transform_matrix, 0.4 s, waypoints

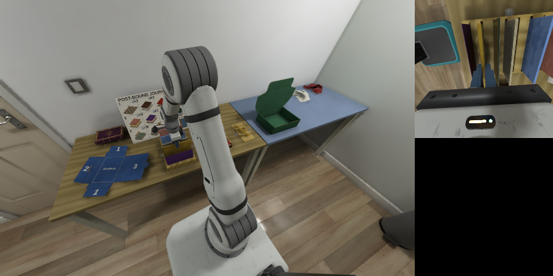R 536 35 155, 0 0 -100, 100 -8 0, 5. Base. Camera -5 114 758, 61 -31 -72, -45 -89 0
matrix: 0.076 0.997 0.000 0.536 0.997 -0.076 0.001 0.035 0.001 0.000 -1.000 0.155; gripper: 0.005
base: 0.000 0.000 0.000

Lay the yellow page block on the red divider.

matrix: 0.258 0.966 -0.020 0.529 0.957 -0.253 0.140 -0.015 0.131 -0.055 -0.990 0.243
